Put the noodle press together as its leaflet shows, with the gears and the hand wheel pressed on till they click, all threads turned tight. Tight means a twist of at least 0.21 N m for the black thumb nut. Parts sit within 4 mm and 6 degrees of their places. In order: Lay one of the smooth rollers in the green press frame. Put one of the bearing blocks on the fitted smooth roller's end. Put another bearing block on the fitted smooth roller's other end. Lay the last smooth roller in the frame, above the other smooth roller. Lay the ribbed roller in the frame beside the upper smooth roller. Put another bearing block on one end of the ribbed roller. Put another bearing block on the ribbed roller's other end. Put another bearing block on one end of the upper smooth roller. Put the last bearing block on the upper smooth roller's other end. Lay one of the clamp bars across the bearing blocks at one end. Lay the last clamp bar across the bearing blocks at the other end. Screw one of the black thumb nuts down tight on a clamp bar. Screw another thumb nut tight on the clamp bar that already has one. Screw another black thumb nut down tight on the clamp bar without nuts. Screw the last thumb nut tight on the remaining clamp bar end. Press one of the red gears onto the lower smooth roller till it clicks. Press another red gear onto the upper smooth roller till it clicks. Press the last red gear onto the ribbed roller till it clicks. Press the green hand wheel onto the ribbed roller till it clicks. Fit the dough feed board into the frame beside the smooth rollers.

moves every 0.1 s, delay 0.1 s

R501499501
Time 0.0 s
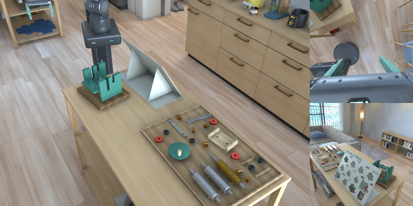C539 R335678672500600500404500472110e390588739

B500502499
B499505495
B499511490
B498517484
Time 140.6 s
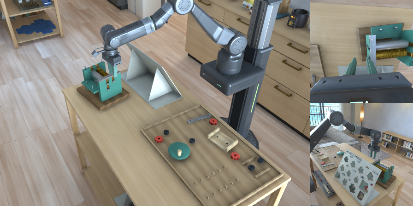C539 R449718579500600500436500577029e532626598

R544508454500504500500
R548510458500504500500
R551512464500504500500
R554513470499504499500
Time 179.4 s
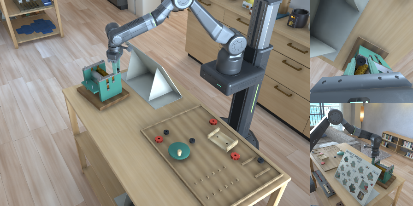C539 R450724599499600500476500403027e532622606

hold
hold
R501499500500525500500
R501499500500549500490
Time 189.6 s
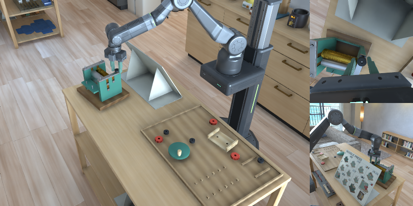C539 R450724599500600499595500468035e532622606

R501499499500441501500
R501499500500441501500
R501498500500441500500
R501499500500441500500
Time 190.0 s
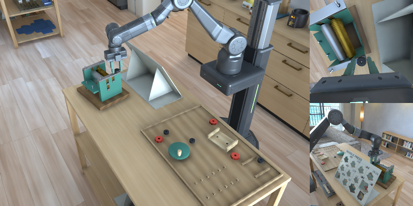C539 R450724599500600499585500553035e532622606

R502500500500441500500
R502499500501441500500
R501499500501441500500
R501499500500441500500
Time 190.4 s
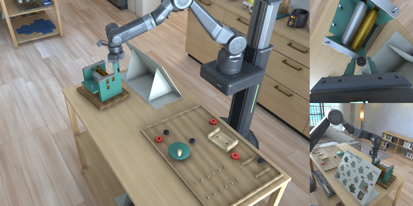C539 R450724599500600500511500599035e532623606

R501499500500441500500
R501499500500441500500
R501499500500441500500
R501499500500441500500
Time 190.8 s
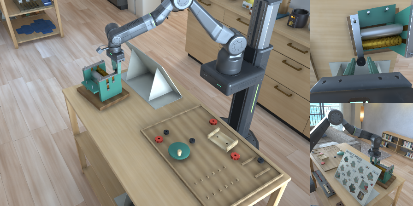C539 R450724599501600500430500571035e531623606

R501499500500441500500
R501499500500441500500
R501499500500443501500
R501499500500452501500
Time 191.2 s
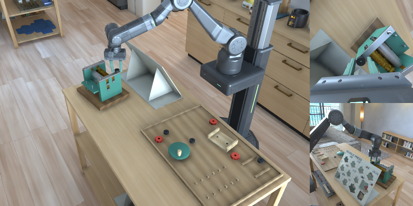C539 R449724599501600500400501490035e531623606

R502499500500464500482
R502499500500480500500
hold
hold
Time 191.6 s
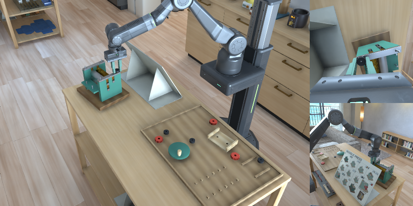C539 R450724599500600500414500449026e532623606

hold
hold
R501499500500523500500
R501499500500546500500
R501499500500554500500
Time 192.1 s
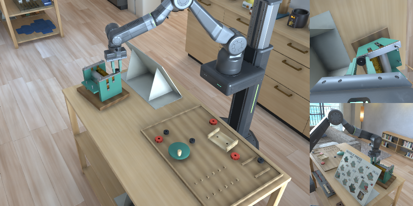C539 R450724599500600500405500470025e532623606

R500499500500555500500
R500499500500555500500
R500499500500555500500
R500499500500555500500
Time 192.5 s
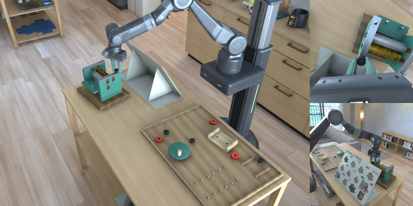C539 R450724599501600500413501550025e531623606

R500499500500555500500
R500499500500555500500
R500499500500555500500
R499499500500555500500
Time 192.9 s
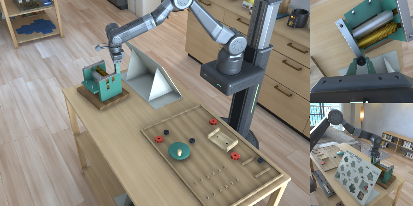C539 R450724599501600500478501598025e532623606

R499499500500555500500
R499499501500555500500
R499499501500555500500
R499499501501555500500
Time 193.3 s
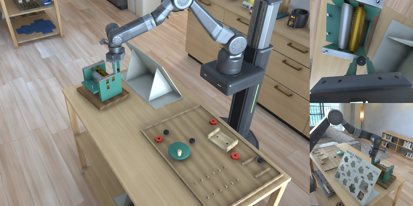C539 R450724599500600499557500582025e531623606

R500499501501554500500
R500499501500546500500
R500499501500538500500
R500499501500535500500
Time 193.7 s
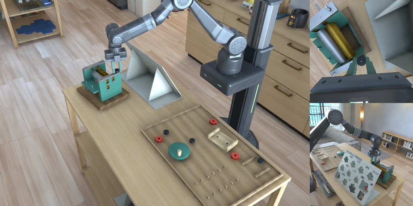C539 R450724598500600499597500523025e532622606

R500499501500535500500
R500499501500535500500
R500499501500534501500
R500499500500528501500
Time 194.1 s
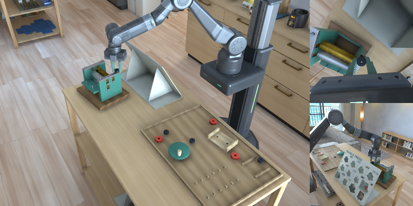C539 R450724599501600499598499479027e531623606

R500499500500520501500
R500499500500511501500
hold
hold
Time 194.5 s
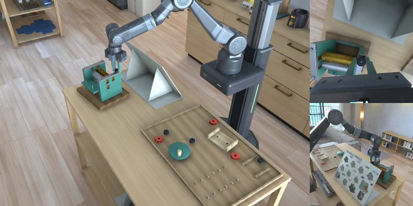C539 R450724599500600499587500451026e532622606

R500499500500500500510
hold
hold
hold
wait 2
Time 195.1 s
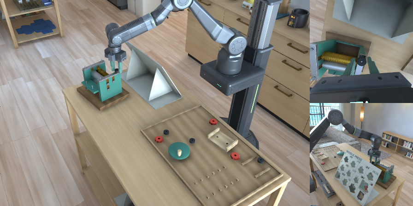C539 R449724599500600499587500450036e532623606

R501499500500486500500
R501499500501473500500
R501499500500472501500
R502499499500477500481
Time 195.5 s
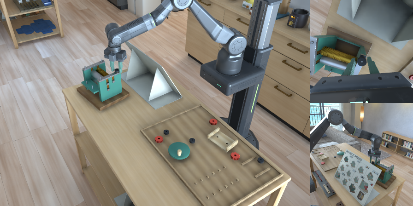C539 R449724599500600500595500468036e531623606

R502499500500486500500
hold
hold
hold
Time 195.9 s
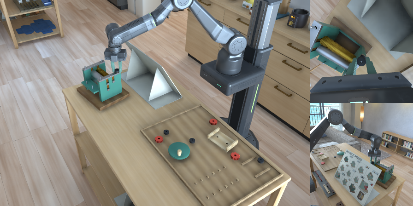C539 R450724599500600500600500490026e532622606

hold
R500499500500506500500
R500499500500511500500
R500499500500514501500
R500499500500514501500
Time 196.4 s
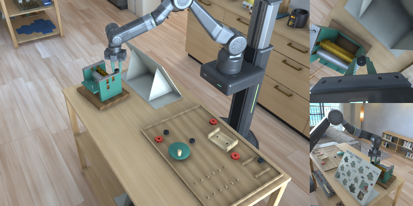C539 R450724599501600500599499484027e531623606

R500499500500510500500
hold
hold
R501499500500500500500
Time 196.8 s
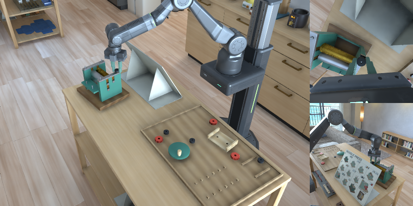C539 R450724599501600500596499472027e531623606

hold
hold
hold
R501499500500500500510
R501499500500500500509
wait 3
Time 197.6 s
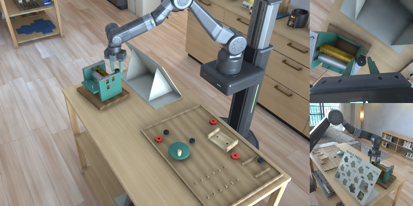C539 R450724599501600500596499472036e531623606

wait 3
R502487498500501501500
R506475495500500501500
R519469484500495501500
R532471472500490500500
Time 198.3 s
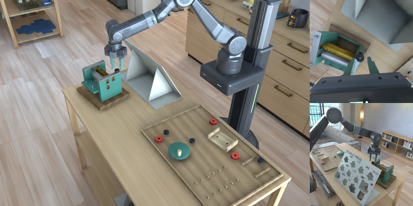C539 R452718597500600500596500473036e534620606

R541476463500487500500
R545484460500486500496
R548490458500484500500
R550493457500484500500
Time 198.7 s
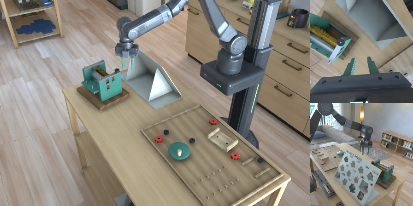C539 R469709581499600500600501492036e548609602

R551495458500483500500
R552498459500483499500
R552500459499482499500
R552502459499482500500
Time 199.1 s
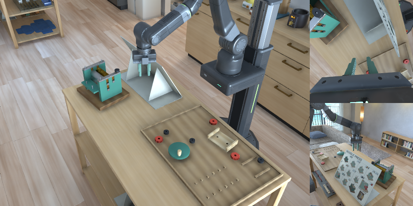C539 R492708563499600500598501518032e563602596

R552504460500481500500
R552506461500481499500
R552508461499481499500
R553509462499480500500
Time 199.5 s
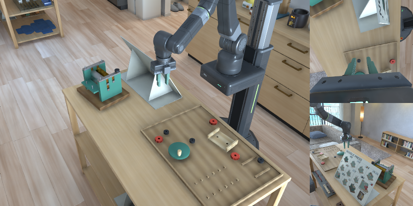C539 R514710545500600500589500545032e574598591

R553510463500480500500
R553511463500480499500
R553512463499480499500
R553513464499479500500
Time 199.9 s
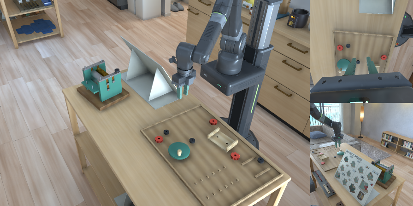C539 R537715529500600500571500570032e584598584

R553514464499479500500
R553515465500479499500
R552516465500479499500
R552516465499479500500
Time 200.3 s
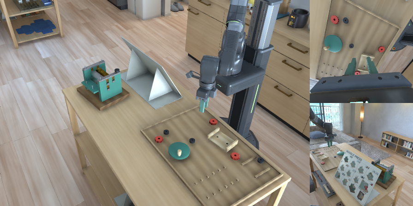C539 R561721513500600500545500589032e594601575

R552517466499479500500
R552518466499479499500
R552519466500479499500
R552519467500479499500
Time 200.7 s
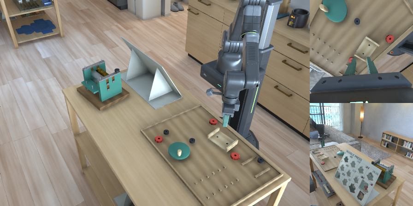C539 R584729497500600499515501599032e604607564

R551520468499479499500
R549520468499479500500
R547519469499480500500
R544519472499482499500
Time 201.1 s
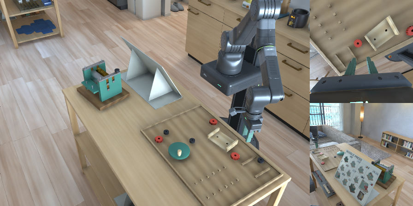C539 R606738483500600500483500599032e615616553

R536517478499486499500
R526515484500489500500
R515512491500494500500
R507509496499497499500
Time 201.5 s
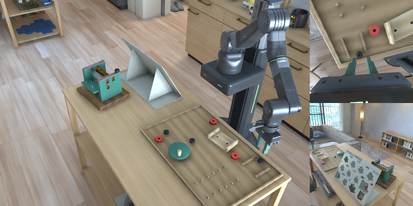C539 R620746474500600500463500593032e624626545

hold
hold
hold
R500500501
hold
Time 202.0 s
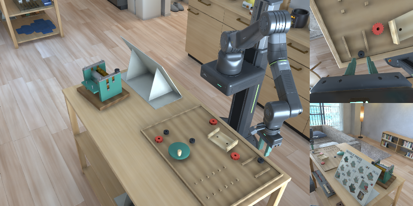C539 R621748474501600499462501593032e625628544

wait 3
R499499501
R498499502
hold
hold
